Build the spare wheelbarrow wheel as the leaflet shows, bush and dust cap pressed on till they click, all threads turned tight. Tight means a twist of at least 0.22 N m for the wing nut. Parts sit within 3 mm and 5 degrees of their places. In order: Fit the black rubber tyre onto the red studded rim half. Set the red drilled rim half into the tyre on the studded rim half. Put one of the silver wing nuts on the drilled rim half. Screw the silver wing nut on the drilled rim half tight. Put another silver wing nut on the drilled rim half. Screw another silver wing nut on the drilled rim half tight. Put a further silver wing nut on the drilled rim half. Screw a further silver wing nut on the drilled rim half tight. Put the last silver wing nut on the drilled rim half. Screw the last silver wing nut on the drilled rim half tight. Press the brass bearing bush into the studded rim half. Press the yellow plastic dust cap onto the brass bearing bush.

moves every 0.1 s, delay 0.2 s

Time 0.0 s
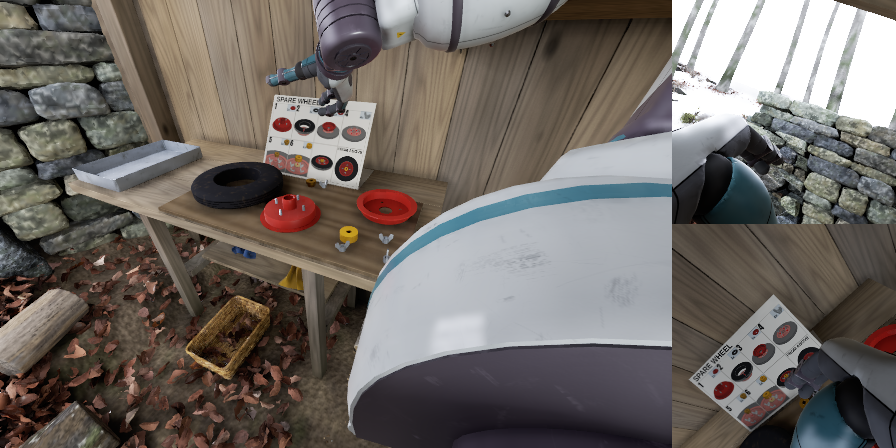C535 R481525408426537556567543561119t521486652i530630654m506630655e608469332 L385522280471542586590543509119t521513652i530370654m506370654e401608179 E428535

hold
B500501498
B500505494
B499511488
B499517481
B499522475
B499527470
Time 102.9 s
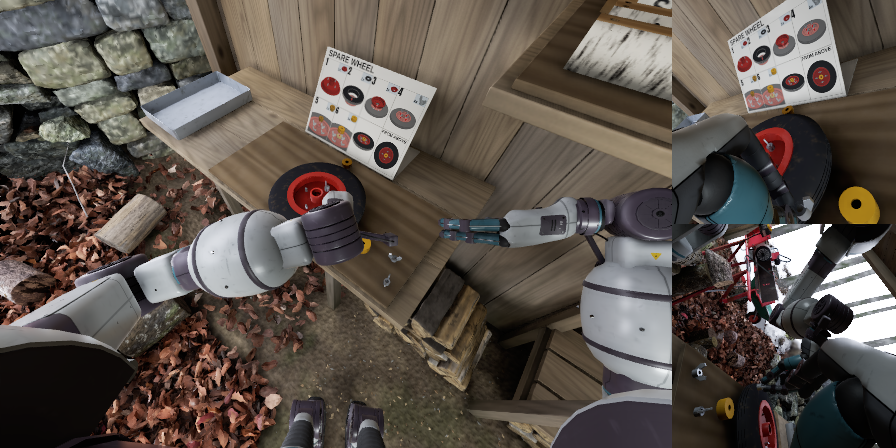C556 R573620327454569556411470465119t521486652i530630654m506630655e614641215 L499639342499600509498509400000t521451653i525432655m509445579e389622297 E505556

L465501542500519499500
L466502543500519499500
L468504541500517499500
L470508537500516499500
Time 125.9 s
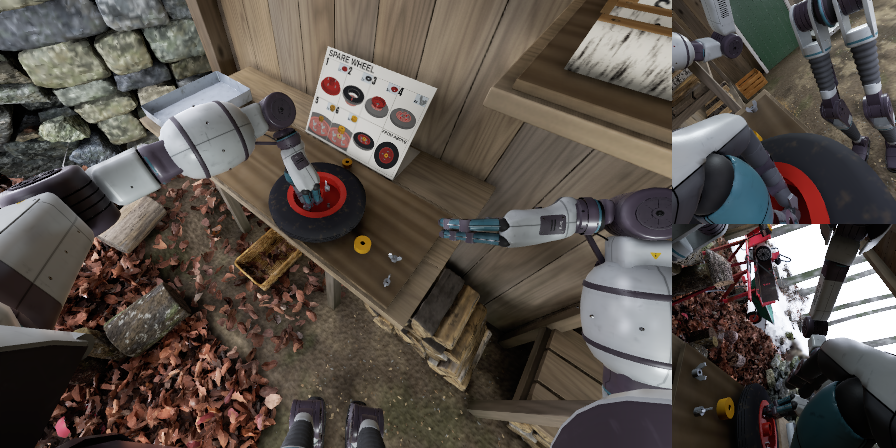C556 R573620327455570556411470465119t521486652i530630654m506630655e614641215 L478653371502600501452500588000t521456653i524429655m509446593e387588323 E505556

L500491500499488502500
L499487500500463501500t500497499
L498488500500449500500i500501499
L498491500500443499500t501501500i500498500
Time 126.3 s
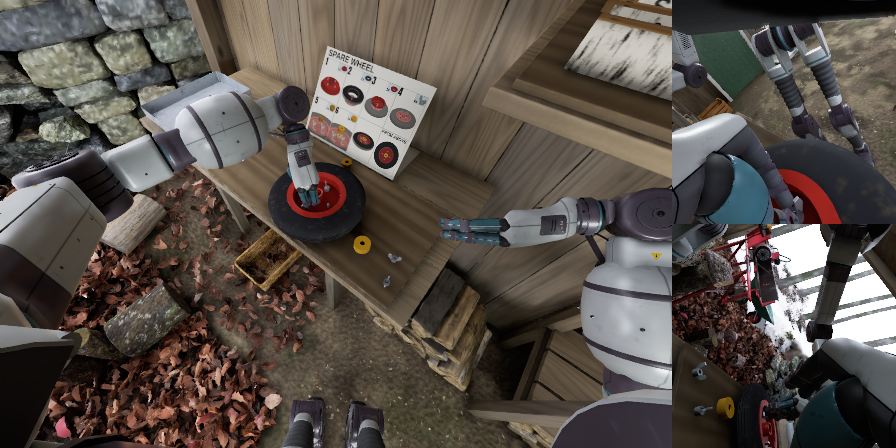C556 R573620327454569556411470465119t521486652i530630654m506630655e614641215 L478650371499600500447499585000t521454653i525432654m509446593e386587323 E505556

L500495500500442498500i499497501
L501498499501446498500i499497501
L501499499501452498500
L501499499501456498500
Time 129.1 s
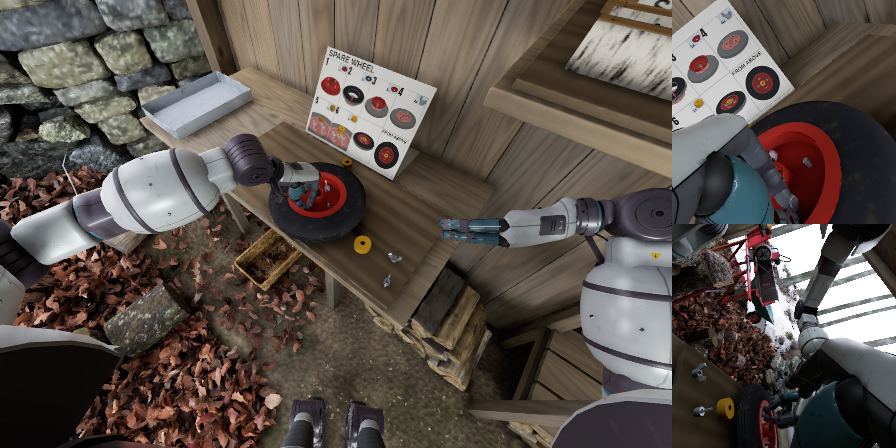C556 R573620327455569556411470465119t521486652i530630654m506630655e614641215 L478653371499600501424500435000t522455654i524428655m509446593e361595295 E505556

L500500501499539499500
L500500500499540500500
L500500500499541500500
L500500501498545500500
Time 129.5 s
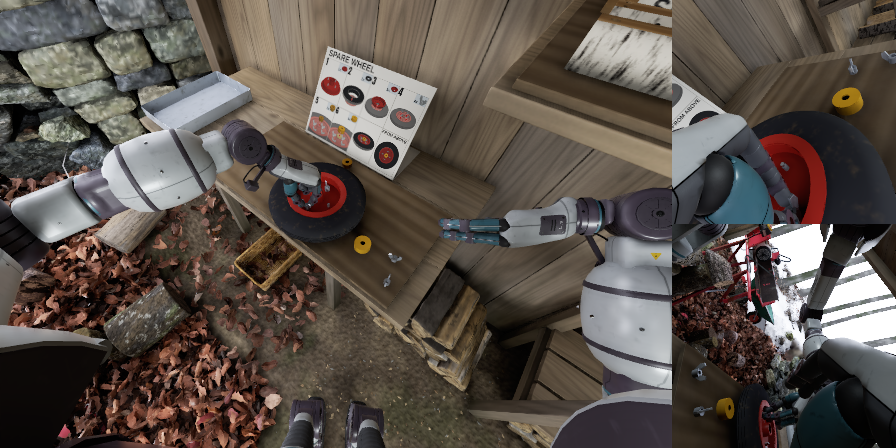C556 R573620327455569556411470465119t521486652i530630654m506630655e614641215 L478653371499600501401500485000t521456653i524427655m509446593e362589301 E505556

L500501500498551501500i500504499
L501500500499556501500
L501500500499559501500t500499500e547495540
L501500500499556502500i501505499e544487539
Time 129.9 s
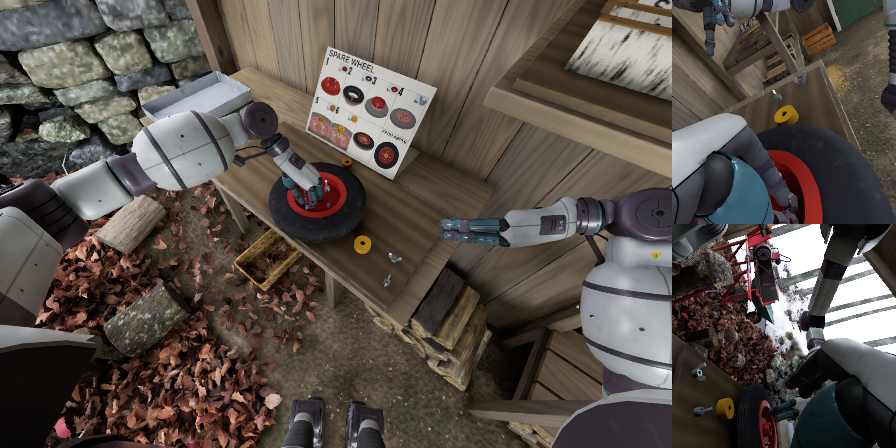C556 R573620327455569556411470465119t521486652i530630654m506630655e614641215 L478653371500600501413500550000t520456653i524427655m509446593e373590312 E505556

L500500500499547502500t500498500e537485532
L500500500499533502500t500498500
L500500500499517502500
hold
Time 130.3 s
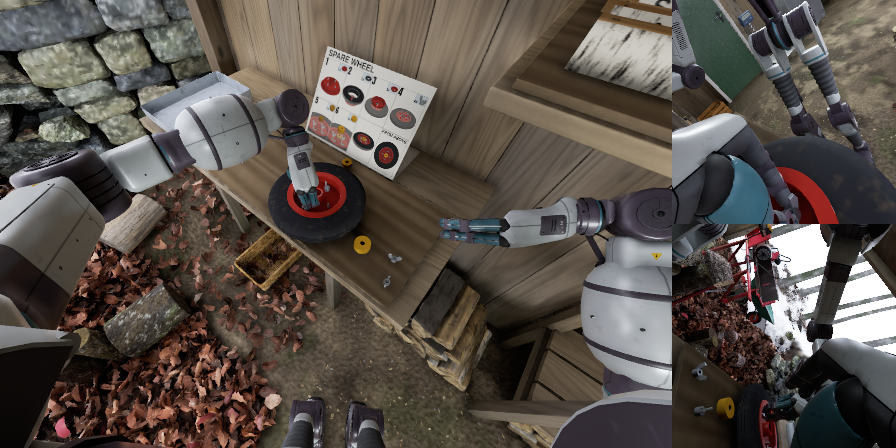C556 R573620327455569556411470465119t521486652i530630654m506630655e614641215 L478653371501600500468500595000t521456653i524428655m509446593e389586325 E505556

Lt500497500
hold
L500500500500500500500
Lt500498499
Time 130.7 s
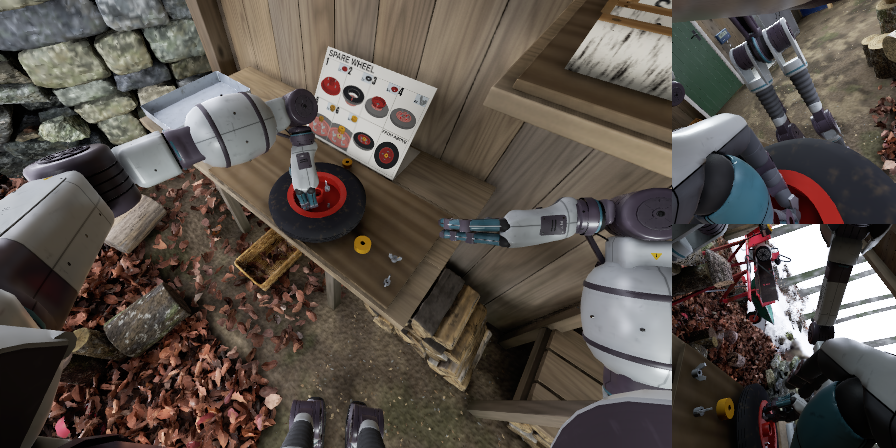C556 R573620327455569556411470465119t521486652i530630654m506630655e614641215 L478653371500600500476500597000t521455654i524428655m509446593e393585328 E505556

L500498500500494500500t501498499i500504499
L499493500500480500500
L499488500501465500500e470499482
L499487500501452499500t500500499e459498473
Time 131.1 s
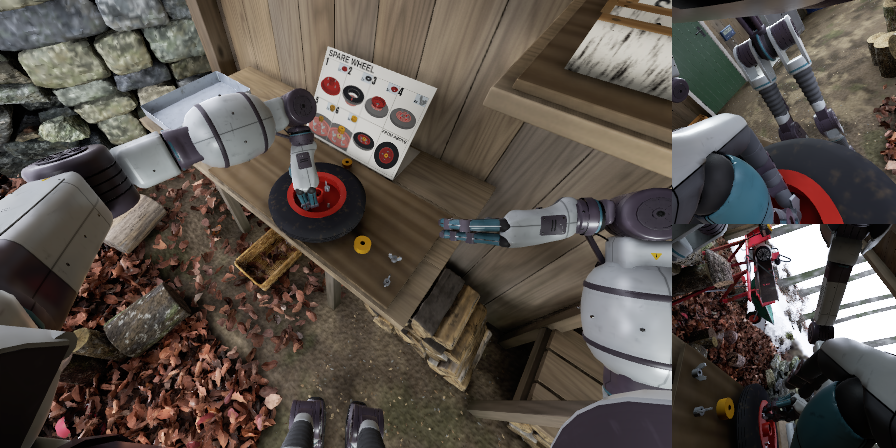C556 R573620327455569556411470465119t521486652i530630654m506630655e614641215 L478652371500600500470500595000t522455653i524429655m509446593e392585328 E505556

L499489500500444498500t500501500i500499500e453499466
L499494500500442498500i499497501e452500462
L500498499500445498500e457499463
L501499499501451498500
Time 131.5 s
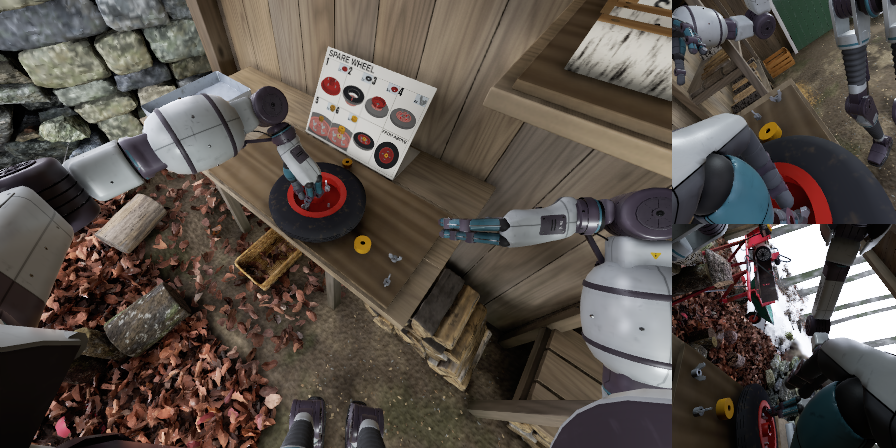C556 R573620327454569556411470465119t521486652i530630654m506630655e614641215 L478648371498600500416499554000t522454653i525431654m509446593e378585319 E505556

L501497500501456498500i500499500
L501499499501459498500e478504474
L501500499501460498500e487522471
L501500499501460498500e494529472
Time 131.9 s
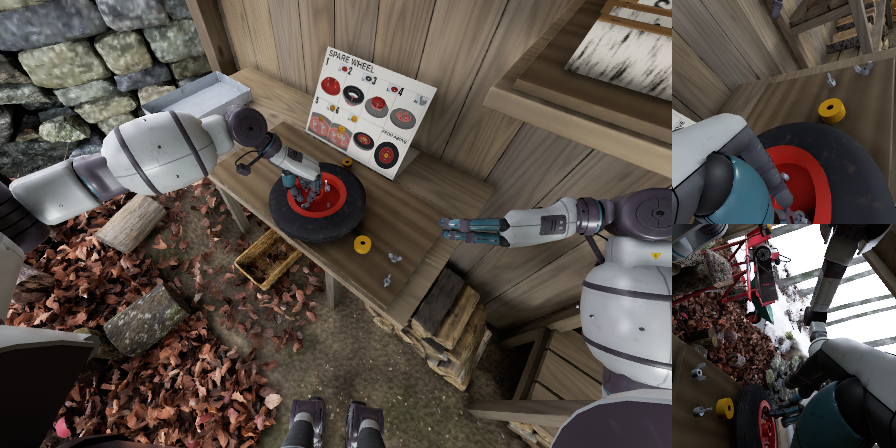C556 R573620327454569556411470465119t521486652i530630654m506630655e614641215 L478647371498600499401498489000t522455653i524429655m509446593e364584306 E505556

L500499500501460499500
L500499500502459500500
L501501500502459500500
L501501499501456500500
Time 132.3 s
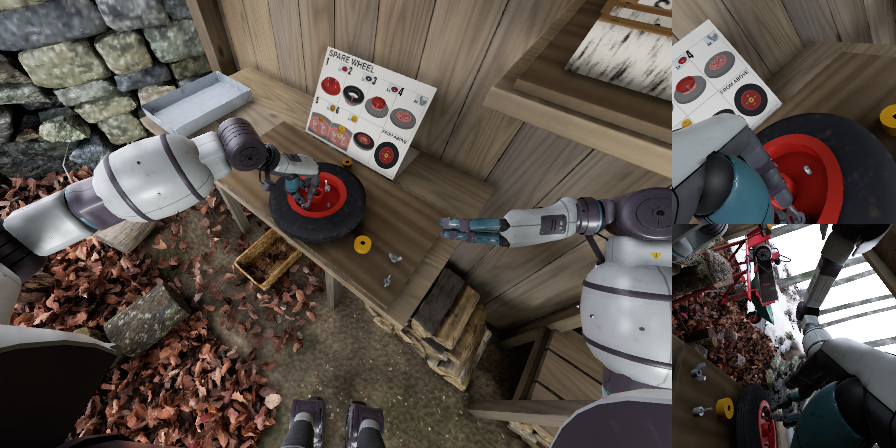C556 R573620328455569556411470465119t521486652i530630654m506630655e615641215 L478647371500600499422499437000t522455653i524428655m509446593e361592297 E505556

L501500499501451500500
L500500499501446500500
L501501499501443500500
L501502500501444501500e554536519
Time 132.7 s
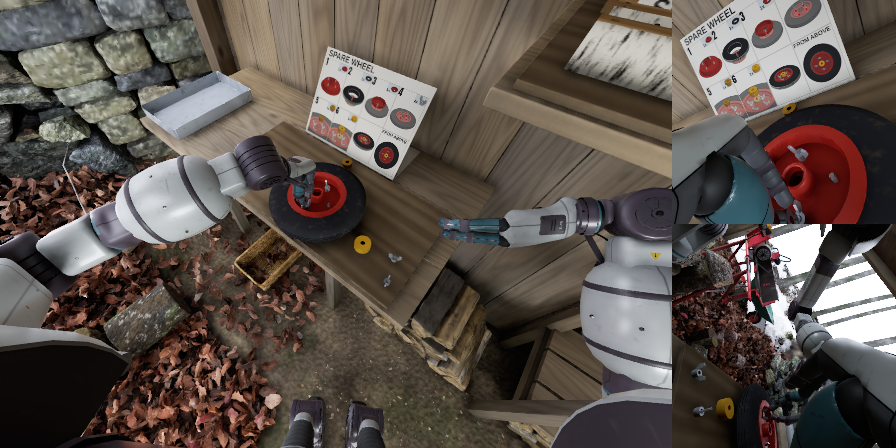C556 R573620327455569556411470465119t521486652i530630654m506630655e614641215 L478647371501600499477499403000t522455653i524428655m509446593e366603294 E505556

L501505499500452502500e550525520
L501508500500465502500e539518514
L501512499500482502500
L500515499500499502500
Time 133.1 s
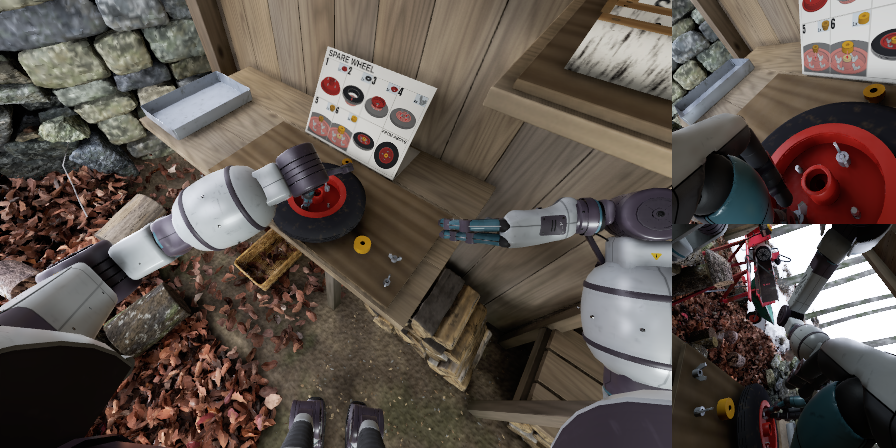C556 R573620327455569556411470465119t521486652i530630654m506630655e614641215 L478648370502600500547499412000t522455653i524428655m509446593e385618299 E505556

L499509500500518502500
L499503501500534501500e465484488
L499500501500548500500
L500500500500556500500
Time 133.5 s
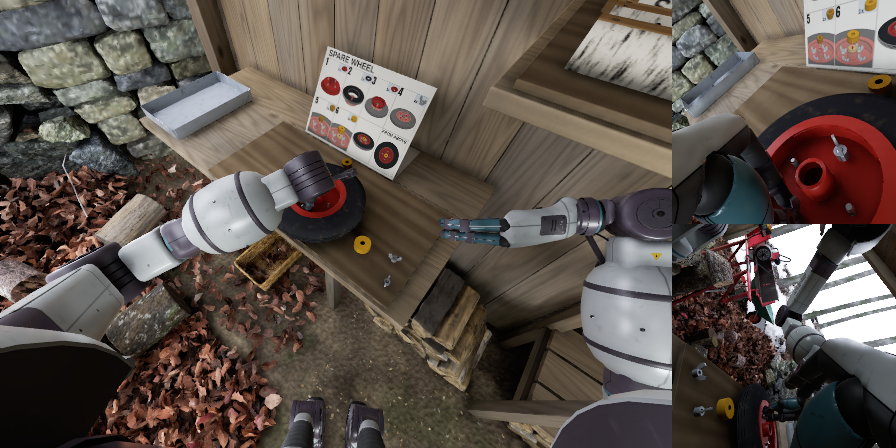C556 R573620327455569556411470465119t521486652i530630654m506630655e614641215 L478653371499600500541500409000t522455653i524428655m509446593e388620299 E505556

L500499500500557499500t499500500
L501499500500554498500i500502499e459457495
L501499500500548498500
L501499500499543498500t497500500
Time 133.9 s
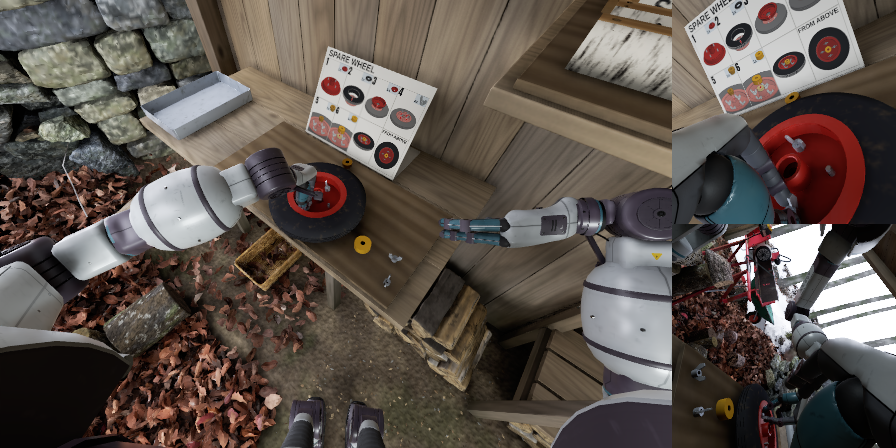C556 R573620327455569556411470465119t521486652i530630654m506630655e615641215 L478653371498600500466499406000t523455653i524428655m509446593e369607294 E505556

L501500501499540498500t497501500
L501500501499539499500i500501500
L500500500499538499500
L499500500499538499500t498499500
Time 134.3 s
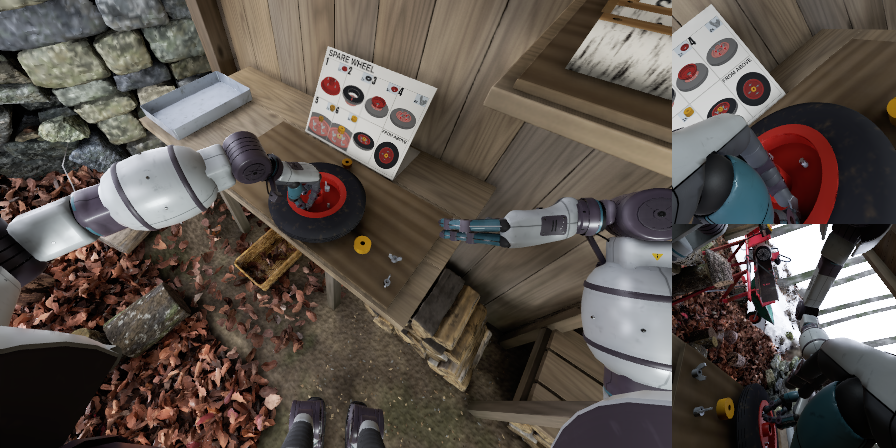C556 R573620327455569556411470465119t521486652i530630654m506630655e614641215 L478653371499600501419500442000t522456653i524428655m509446593e360593296 E505556

L499501501499540499500
L499500501499542500500
L500500501499544500500
L500500500499549501500i500503499
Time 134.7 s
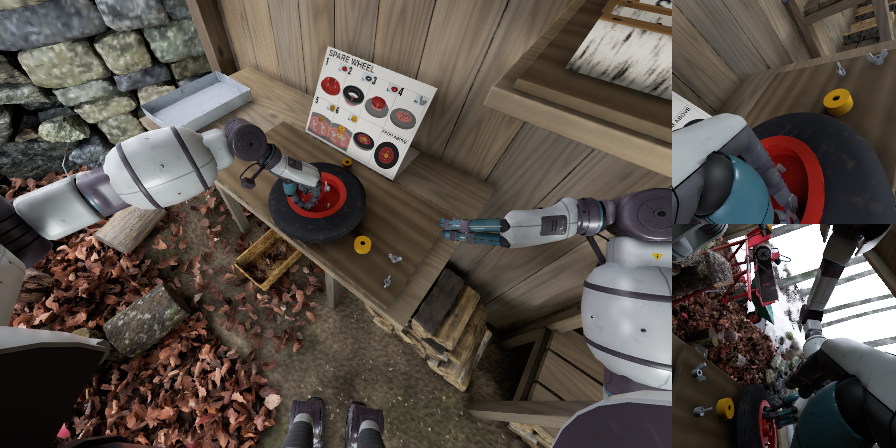C556 R573620327455569556411470465119t521486652i530630654m506630655e615641215 L478653371500600501400500501000t521456654i524427655m509446593e365589304 E505556

L500500500499554501500t498498499
L501500500499550501500i501505499
L501500500499542501500e536494530
L500500500499527502500t498497499i501506499
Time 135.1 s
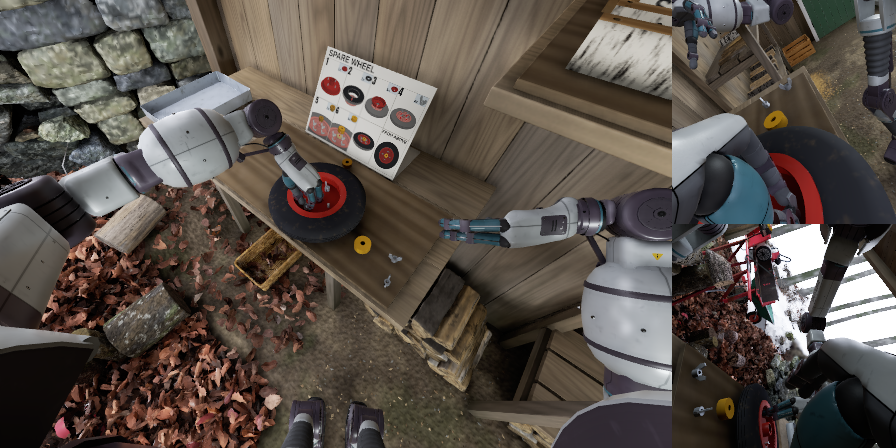C556 R573620327455570556411470465119t521486652i530630654m506630655e615641215 L478653371501600501420500560000t521456654i524426655m509446593e375590313 E505556

L500500500499512502500
Li501508498
Lt495495499
L499500500500501500500t495495498i501508497
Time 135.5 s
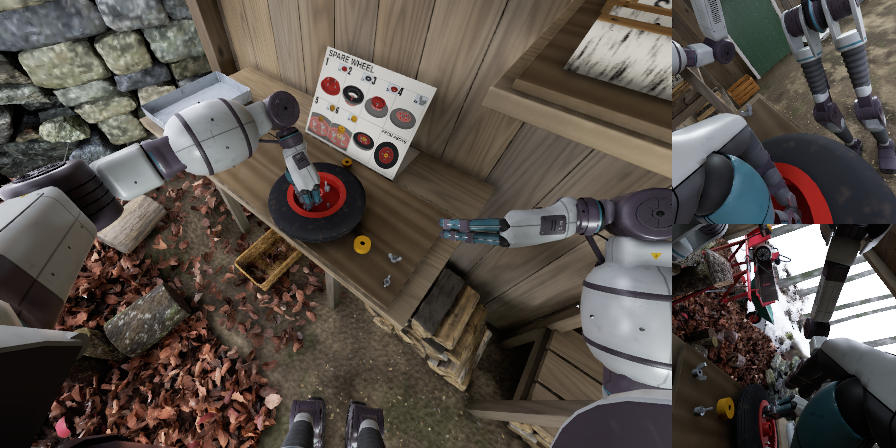C556 R573620327455569556411470465119t521486652i530630654m506630655e614641215 L478653371500600500442500581001t523458654i524426656m509446593e385588322 E505556

L499500499500510500500t495494498i501509497
L499500499500521500500
L499500499500528501500t495494498
L499500499500529501500i502510497
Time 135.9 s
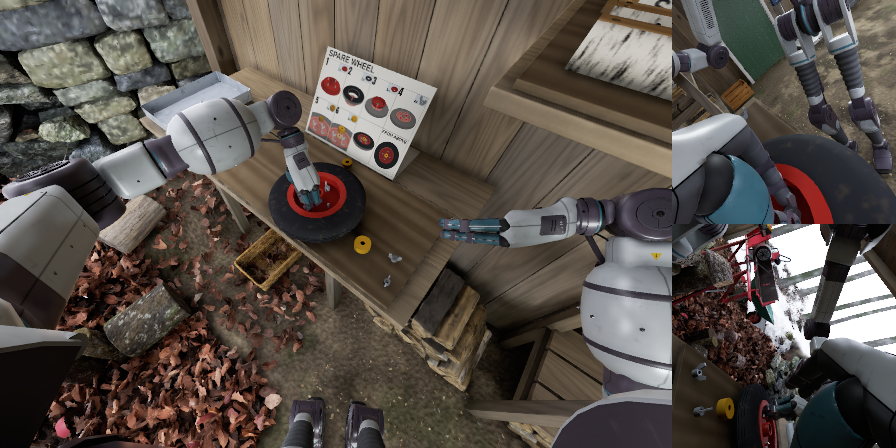C556 R573620327455569556411470465119t521486652i530630654m506630655e614641215 L478653371501600500449500586001t522457654i524426656m509446593e386588322 E505556

L499500499500521501500t494493497i502511497
Lt494492497
L498500500500503501500t492491497i502512497
hold
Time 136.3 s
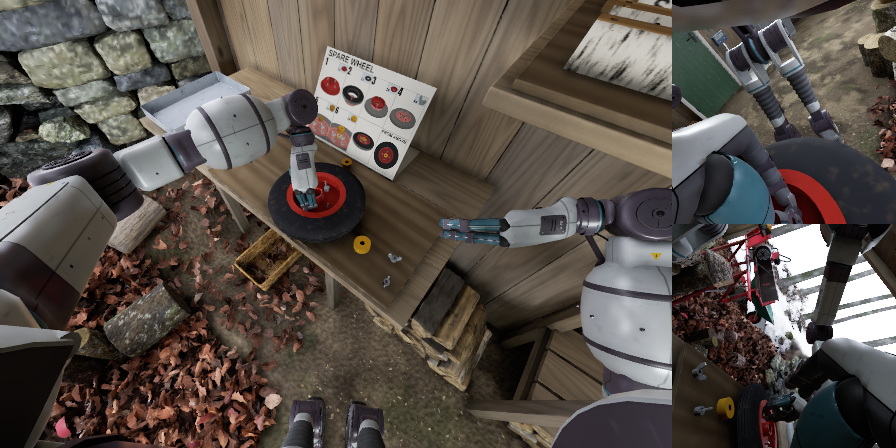C556 R573620327455569556411470465119t521486652i530630654m506630655e614641215 L478653371501600500479500598002t524458654i524426656m509446593e393587327 E505556

Lt491490497i502513496
L499500499500500500500i502514496
L499496500500490500500t491490497
L498491500500477500500t490489496i502514495e482498491
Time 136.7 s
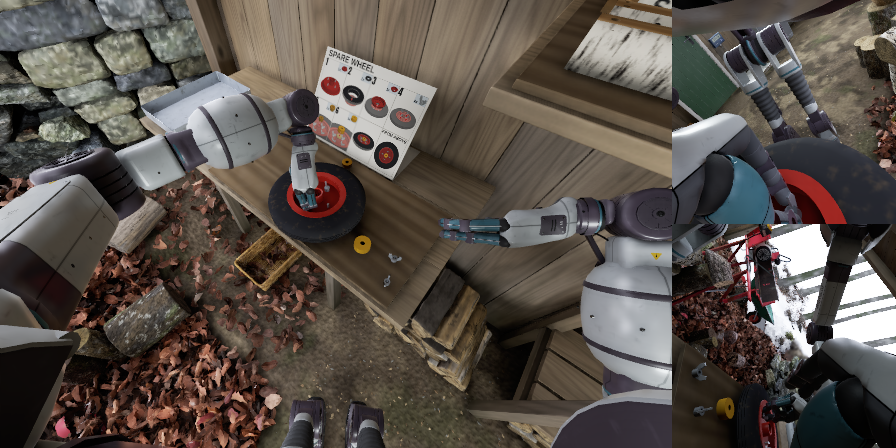C556 R573620327455569556411470465119t521486652i530630654m506630655e614641215 L478653371500600500479500598002t524458654i524426656m509446593e394587328 E505556

L498487500500462500500i503514495e469498482
L499483500500451499500t492489496e459498474
L499487500500446499500t495490497i502513496e455500467
L500495499500444498500t503501501i499498501e455501463
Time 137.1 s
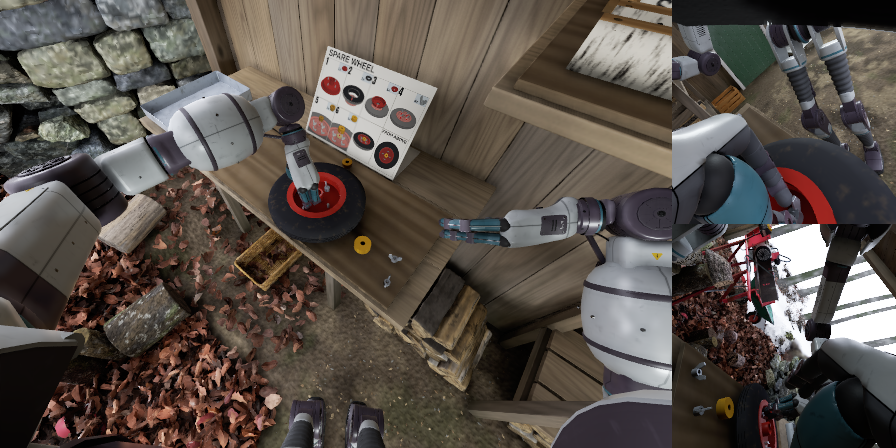C556 R573620327455569556411470465119t521486652i530630654m506630655e614641215 L478649371499600500436499577000t515450651i526436652m509446593e383587321 E505556

L501497500501446498500t507505502i498493502
L501497501501450498500t507505502i499492502
L502498500501454498500
L502499499501458497500
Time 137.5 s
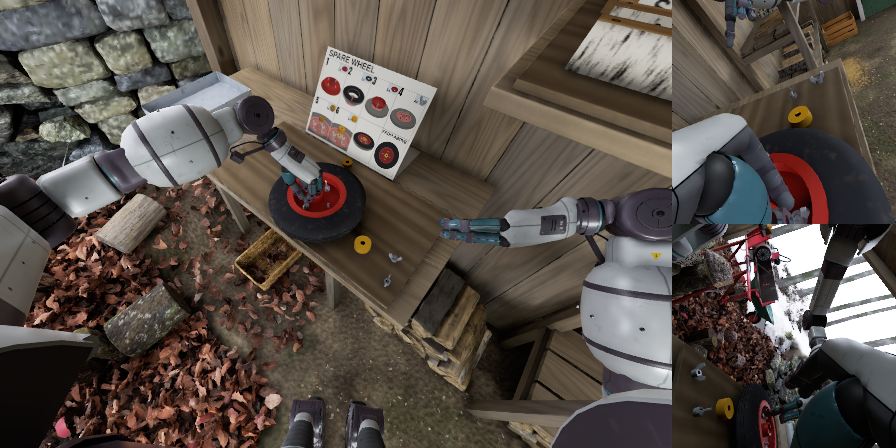C556 R573620327455569556411470465119t521486652i530630654m506630655e614641215 L478648371498600500402498520000t518453652i525432654m509446593e370587311 E505556

L502498499501460497500t501501500e483506477
L501498500501461498500
L501499500501461499500
L501497501502461499500
